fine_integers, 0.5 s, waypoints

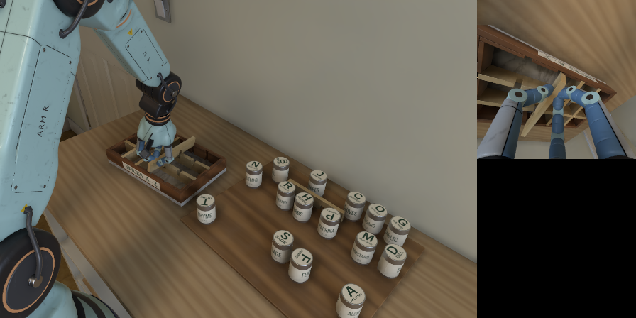R 390 286 79, -1 25 -97, -15 96 25, 4, tips 0 -13 146, 5 7 143, -5 6 143. Base. Camera 26 -410 678, 54 57 -62, 73 -69 1
38968,28553,7934,-2403,31008,3940,384,0,-1344,14559,475,658,14341,-516,638,14341,0,0,0

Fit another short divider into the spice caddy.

38985,27988,7334,-3173,30857,3898,2201,0,1187,12896,-1980,-1091,12061,1952,-1096,12143,-31,16,0
